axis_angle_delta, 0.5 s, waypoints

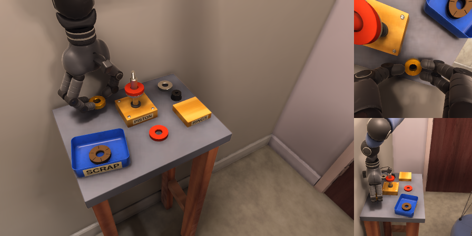R 916 51 33, 0 0 -100, 0 100 0, 33, tips 0 -29 159, 15 26 161, -15 26 160. Camera 428 280 476, 47 -54 -70, -72 -69 5

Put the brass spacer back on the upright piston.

position: -6.4 -5.6 12.4; rotation: 0.00 -0.01 1.00 8.7; gripper: 1.8; thumb: 0.0 0.6 -0.2; index: 0.0 -0.4 -0.1; middle: 0.0 -0.5 -0.2
